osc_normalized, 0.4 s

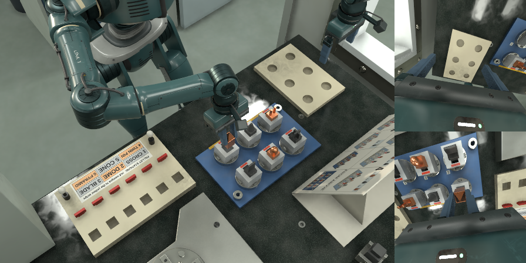R 518 -109 125, 17 -3 -99, -13 -99 1, 25. L 562 302 184, 0 0 -100, -8 -100 0, 110. Base. Camera 887 -568 1085, -39 36 -85, 71 71 -2

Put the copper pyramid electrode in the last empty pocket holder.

[-0.007, 0.001, -0.140, 0.000, 0.000, 0.000, 1.00, 0.000, 0.000, 0.000, 0.000, 0.000, 0.000, -1.00, 0.000, 0.000, 0.000]
